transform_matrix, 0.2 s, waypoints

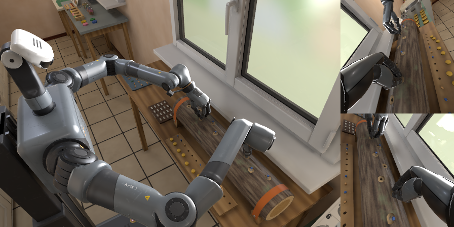R 656 -253 1039, -5 -1 -100, 67 74 -3, 0, tips 17 39 124, 24 52 125, 6 54 125, -13 40 64. L 614 25 1037, 5 0 -100, -52 86 -2, 0, tips 17 -40 123, 24 -55 125, 6 -56 124, -13 -41 63. Base. Camera 197 -682 1802, 26 69 -67, 90 -43 -10
right matrix: -0.738 0.674 -0.045 0.656 0.675 0.738 -0.006 -0.253 0.030 -0.035 -0.999 1.039; gripper: 0.000; thumb: 0.017 0.039 0.124; index: 0.024 0.052 0.125; middle: 0.006 0.054 0.125; ring: -0.013 0.040 0.064
left matrix: -0.855 -0.517 0.047 0.614 -0.518 0.856 0.001 0.025 -0.041 -0.024 -0.999 1.037; gripper: 0.000; thumb: 0.017 -0.040 0.123; index: 0.024 -0.055 0.125; middle: 0.006 -0.056 0.124; ring: -0.013 -0.041 0.063
base: 0.000 0.000 0.000

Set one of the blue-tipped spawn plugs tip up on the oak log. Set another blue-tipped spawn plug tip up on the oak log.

right matrix: -0.738 0.673 -0.045 0.656 0.674 0.739 -0.006 -0.253 0.030 -0.035 -0.999 1.037; thumb: 0.017 0.042 0.123; index: 0.024 0.050 0.124; middle: 0.006 0.052 0.124
left matrix: -0.855 -0.517 0.047 0.613 -0.518 0.856 0.001 0.025 -0.040 -0.024 -0.999 1.035; thumb: 0.017 -0.043 0.122; index: 0.024 -0.053 0.124
